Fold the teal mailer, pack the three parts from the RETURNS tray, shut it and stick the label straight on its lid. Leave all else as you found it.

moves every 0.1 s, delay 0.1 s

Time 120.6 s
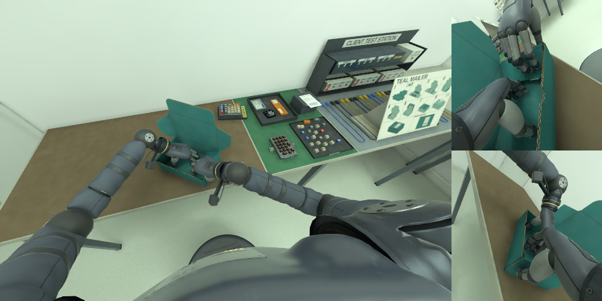C553 R476642322480597517414475545048t515515625i521575625m504581625r487572621l473571609e582621285 L455651341501600502401502484076t514500624i521411625m504408625r487411621l472409609e402605267 E485554

R499509505494495495500r500499500 Lt502488501m500506501
R500508505494495495500t500507499r500499500 Lt502489501m500507501
R501508504495496495500t500511498i500495499m500497499 Lt502489501
R501508504495497495500t500512498m500496499l500498500 Lm500507501
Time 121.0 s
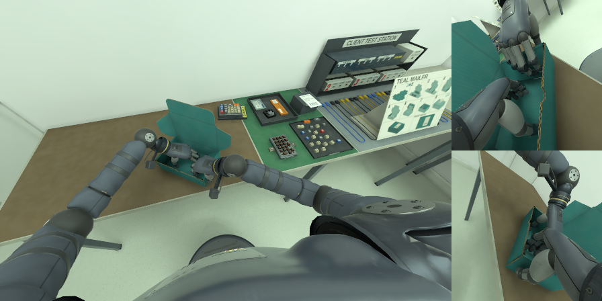C553 R476645322486599508410484541042t515517624i521572625m504576625r487571621l473573609e580618290 L455651340501600502401501484072t515496624i521411625m504408625r487411621l472409609e402604267 E485554

R501508503496498494500t499511498i500494499l500497500 Lm500508501
R501507503497499494500t499511498i500494499m500497500r500499500
R501507502497499494500t499511498i500494499m500497500l500498500 Lm501508501
R501507502497500494500t500511498i500494499m500497500r500499500l500498500 Lm501509501
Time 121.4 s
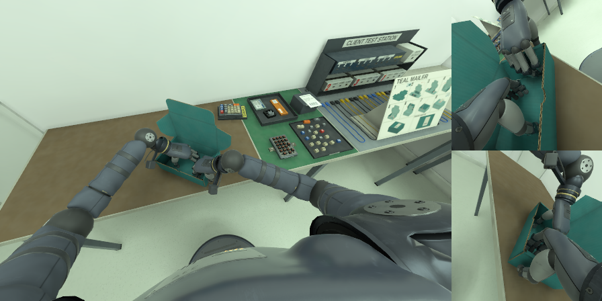C553 R477647322493600503408493539033t515522623i521568625m504573624r487570621l473571609e578617294 L455651340500600502401501484069t515494625i521411625m504409625r487411621l472409609e402604267 E485554

R502505501498500496500t500511498i499494499m500497500r500499500l500498500
R503504500t500511498i499494499m500497500r500499500l500498500
R504504500t500512498i499492499m500497500r500498500l500498500 Lm500510500
R505504500t501512497i500488497m500496499l500497500 Lt500493500
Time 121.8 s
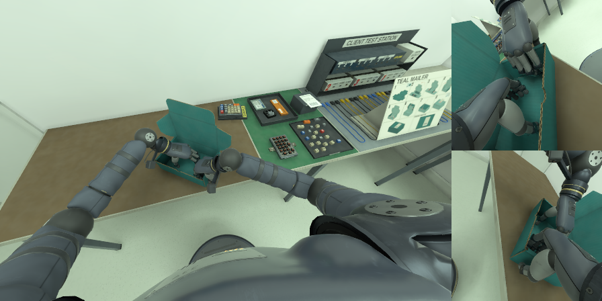C553 R479648322500600500408500539024t515528623i521567625m504569624r488569621l473568609e577616295 L455651340501600502401501484069t516494625i521411625m504409626r487411621l472409609e402604267 E485554

Rt501512497i500486496m500495498r500498500
Rt501512497i500484496m500494498r500497499 Lt500494500
Rt501512496m500494498 Lt500495500m500505500
Rt501514496i499484495 Lm500503500
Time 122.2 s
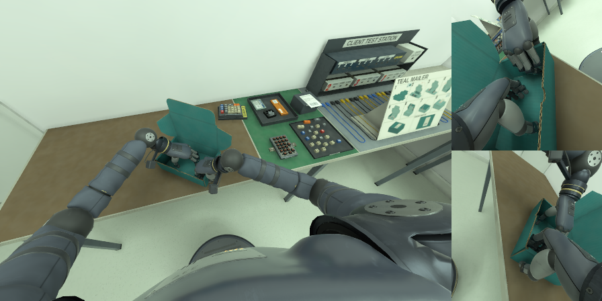C553 R480648321499600501408499539021t515531623i521567625m504568624r487567621l473565609e579616295 L455651340500600501401500484065t516493624i521411625m504415625r487411621l472409609e402604267 E485554

R503504500t501515495i499484495 Lt500496500
R503503500499499499500t501516495i499483495 Lt500497500i500501500m500500501
R503502500499498499500t502517494m501494498 Lm500499501
R503500500500497499500t502517494i500482494r500498500 Lt499498500m500498501
